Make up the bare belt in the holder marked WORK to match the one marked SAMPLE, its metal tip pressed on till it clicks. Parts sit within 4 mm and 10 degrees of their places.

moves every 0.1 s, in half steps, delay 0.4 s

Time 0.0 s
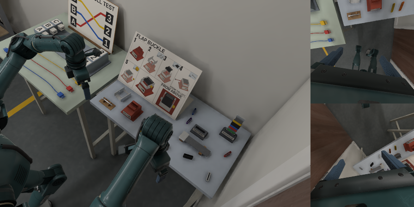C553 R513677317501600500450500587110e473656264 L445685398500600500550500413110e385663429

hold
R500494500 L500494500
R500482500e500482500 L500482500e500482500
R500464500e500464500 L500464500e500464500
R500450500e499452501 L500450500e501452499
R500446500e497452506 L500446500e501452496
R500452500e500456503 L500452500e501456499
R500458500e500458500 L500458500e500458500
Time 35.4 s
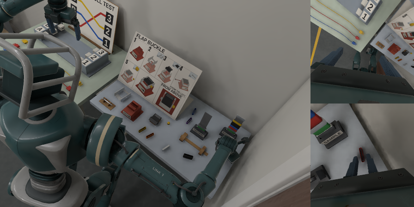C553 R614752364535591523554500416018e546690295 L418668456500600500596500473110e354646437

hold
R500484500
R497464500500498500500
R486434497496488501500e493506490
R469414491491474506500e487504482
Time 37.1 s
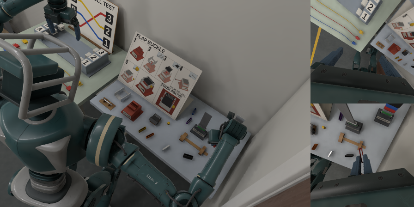C553 R585714361497597526600501507008e543689292 L418668456500600500596500473110e354647437

R519474574517434506500
R515480569518440507500
R502496554513460504500
R491510537507480501500
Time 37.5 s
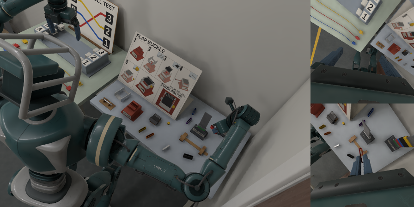C553 R587707374478594526583504555008e553683308 L418668456500600500596500473110e354647437

R491512517
hold
hold
hold
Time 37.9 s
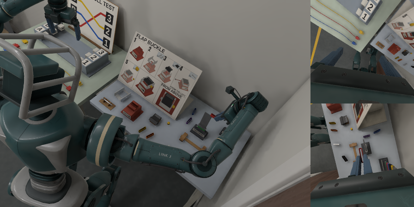C553 R588705386466591526562501578008e557679320 L418668457500600500596500473110e354647437

hold
R496500507
R491502517
R487504524
R487506524
R490506518
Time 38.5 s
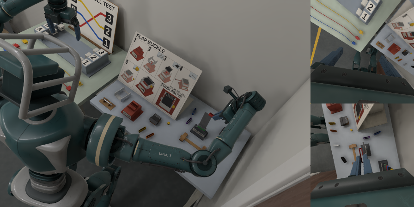C553 R587706387466590526562500578008e557679320 L418668456500600500596500473110e354647437

R494506514
R497506506
R499508501
R500512500
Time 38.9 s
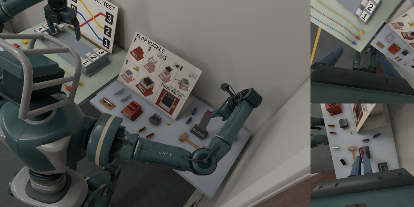C553 R585707391467591526562500578008e557679322 L418668456500600500596500473110e354647437

R500516500
R501524499501500501500
R501532499
R501544499503500503500
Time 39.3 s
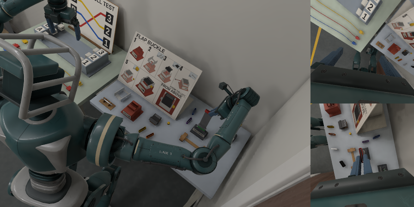C553 R584708393467591526562500578008e557679322 L418668456500600500596500473110e354647437

R499554499503500503500
R499564499503500503500
R500564500
R501562499
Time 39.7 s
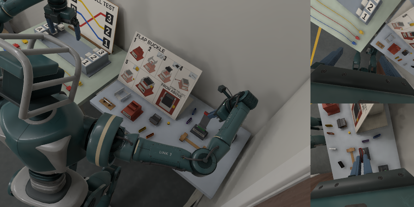C553 R585713393466590527562500578008e557680321 L418668456500600500596500473110e354647437

R501554499
R500540500
R500526500500500500516
R500512500
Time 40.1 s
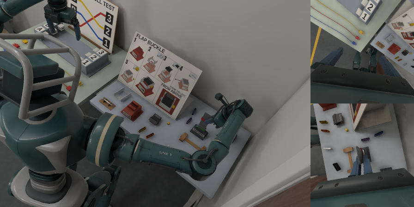C553 R584727393464589528562500579008e557681319 L418668456500600500596500473110e354647437

R500504500
hold
hold
hold
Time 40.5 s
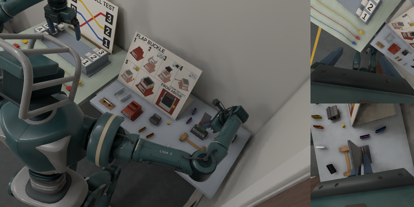C553 R584735393464589528562500579012e557681319 L418668456500600500596500473110e354647437

R500500500
R500492500
R500476500
R500446500
R500416500
